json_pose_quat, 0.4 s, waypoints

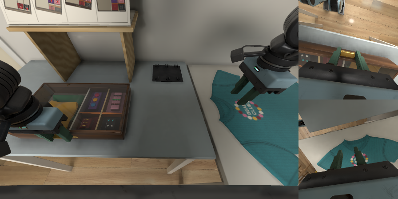R 456 -295 114, 1 1 -100, 100 -1 1, 36. L 340 272 59, -6 1 -100, 1 100 1, 44. Base. Head 0 52. Camera 223 0 390, 62 0 -78, 0 -100 0
{"right": {"position": [0.456, -0.295, 0.114], "rotation": [0.000, -0.712, -0.702, -0.004], "gripper": 0.036}, "left": {"position": [0.340, 0.272, 0.059], "rotation": [0.032, -0.007, -0.999, -0.003], "gripper": 0.044}, "base": [0.000, 0.000, 0.000], "head": [0.000, 0.900]}

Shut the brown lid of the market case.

{"left": {"rotation": [0.033, -0.007, -0.999, -0.003], "gripper": 0.064}, "head": [0.000, 0.898]}
